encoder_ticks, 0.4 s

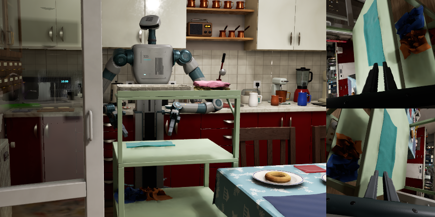R joints -26 31 -7 126 -152 37 -80, 448 -241 853, 75 36 -55, 59 0 81, 14. L joints 12 36 -72 126 -25 -61 -13, 446 55 852, 76 -34 -56, -59 0 -81, 14. Torso joints 840. Base. Camera 2793 -467 1301, -97 20 -12, 20 98 1
1753,2396,1965,3480,315,2463,1134,14,2183,2461,1233,3483,1758,1349,1897,14,840,0,0,2048

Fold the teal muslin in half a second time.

1763,2408,1958,3482,321,2479,1132,14,2182,2451,1240,3481,1763,1336,1904,14,840,0,0,2048
